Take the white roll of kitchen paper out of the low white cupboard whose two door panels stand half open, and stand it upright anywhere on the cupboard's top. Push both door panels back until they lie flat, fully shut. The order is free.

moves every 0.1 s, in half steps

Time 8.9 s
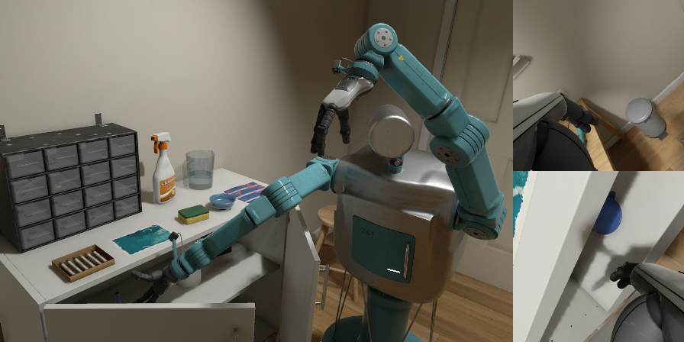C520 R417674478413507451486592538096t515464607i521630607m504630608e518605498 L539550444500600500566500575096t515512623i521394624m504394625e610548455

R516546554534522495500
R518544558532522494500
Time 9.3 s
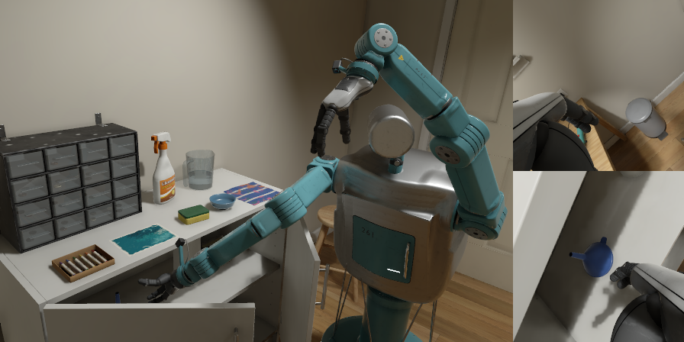C520 R421684491407521469498580560096t515464607i521630607m504630608e522612496 L539550444500600500566500575096t515512623i521394624m504394625e610548455

R529536567532522494500e508524498
R532534571532524494500e499514502
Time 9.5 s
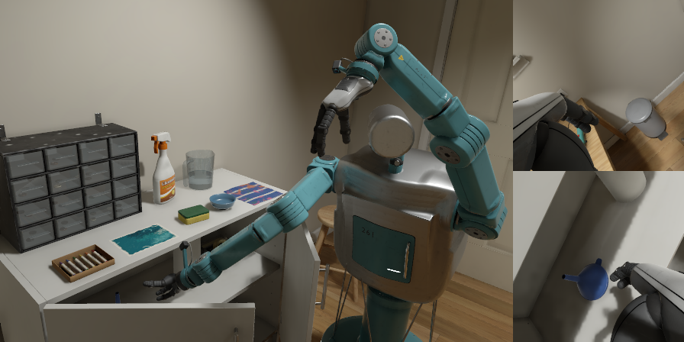C520 R424688499406526479504572569096t515464607i521630607m504630608e524614495 L539549444500600500566500575096t515512623i521394624m504394625e610548455

R532530574532524494500e491510506
R536530576532524494500e488508509
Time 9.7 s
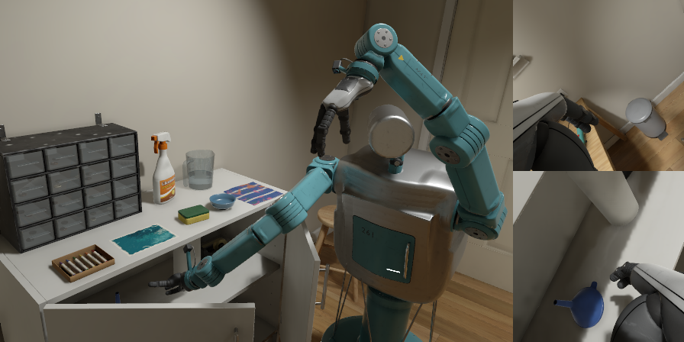C520 R427691507405530490512564576096t515464607i521630607m504630608e523615496 L539550444500600500566500575096t515512623i521394624m504394625e610548455

R538526580532524494500e484506511
R542524584532524494500e480506514
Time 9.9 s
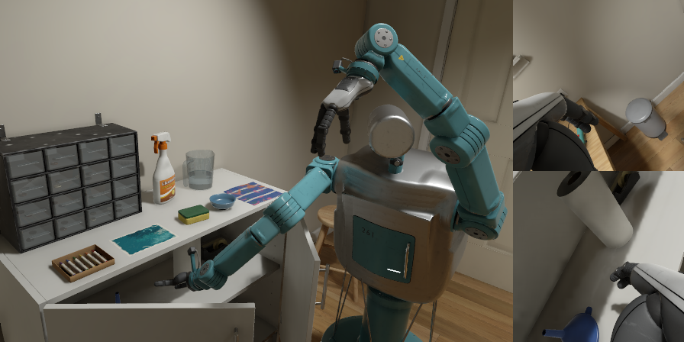C520 R432694516405532502520554582096t515464607i521630607m504630608e521616497 L539550444500600500566500575096t515512623i521394624m504394625e610548455

R543520587529524494500e476504516
R548518590529524494500e482508515
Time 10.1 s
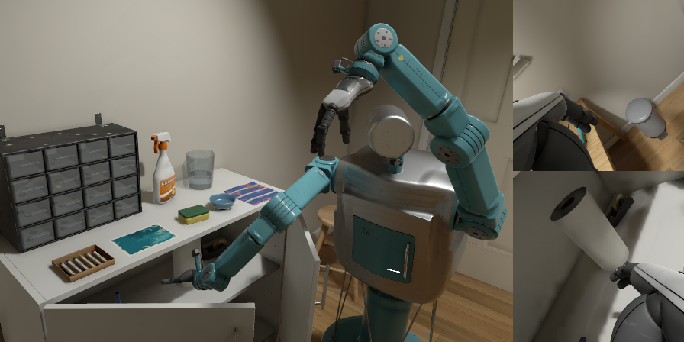C520 R436696526407533514528545585096t515464607i521630607m504630608e519616498 L539549444500600500566500575096t515512623i521394624m504394625e610548456

R551516592530524493500e489520510
R552516595532524494500e494528510
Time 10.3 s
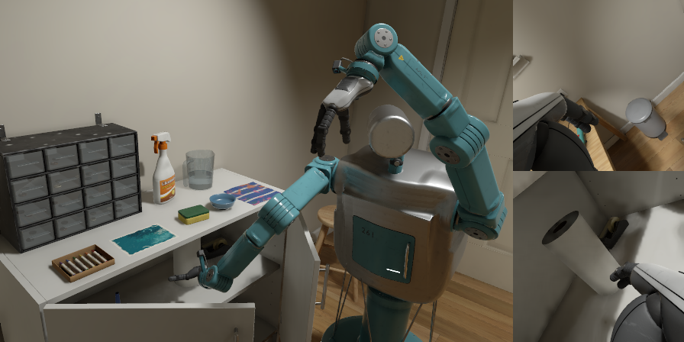C520 R442698537409533525537534587096t515464607i521630607m504630608e518618499 L539550444500600500566500575096t515512623i521394624m504394625e610548456

R552514595530524493500
R552514595530524493500
